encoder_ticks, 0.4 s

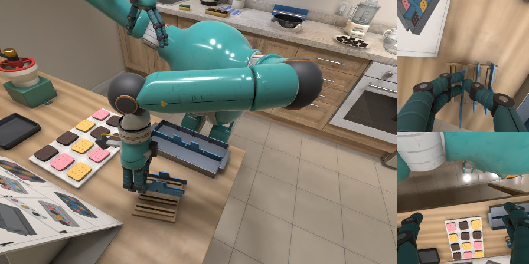R joints 156 78 -59 129 150 -104 9, 226 -158 264, 0 0 -100, 0 100 0, 126, tips 0 -75 146, 12 74 147, -12 74 147. L joints 136 54 -96 85 107 -83 78, 585 119 82, 9 4 -99, -93 -37 -10, 0, tips 0 7 144, 12 -7 146, -12 -7 146. Torso joints 364. Base. Camera 758 337 510, -65 -31 -69, -50 86 8
3818,2938,1373,3514,3758,865,2148,126,0,-75,146,12,74,147,-12,74,147,3601,2668,954,3010,3271,1100,2932,0,0,7,144,12,-7,146,-12,-7,146,364,0,0,2048

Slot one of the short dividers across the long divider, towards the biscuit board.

3817,2938,1373,3515,3758,865,2148,126,0,-75,146,12,74,147,-12,74,147,3616,2722,1013,3162,3276,1089,2786,0,0,-6,137,12,3,141,-12,3,141,365,0,0,2048
